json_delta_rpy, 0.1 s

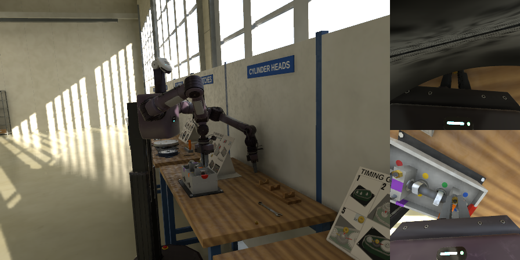R 326 -65 152, 0 0 -100, 88 -47 0, 12. L 598 285 16, 12 2 -99, 20 -98 0, 12. Base. Camera 697 -1633 579, -26 96 -13, 97 25 -6

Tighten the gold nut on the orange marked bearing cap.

{"right": {"position": {"x": 0.5, "y": 0.0, "z": -0.1}, "rotation": {"roll": -0.3, "pitch": 0.2, "yaw": -11.2}, "grip": 0.00}, "left": {"grip": 0.00}}
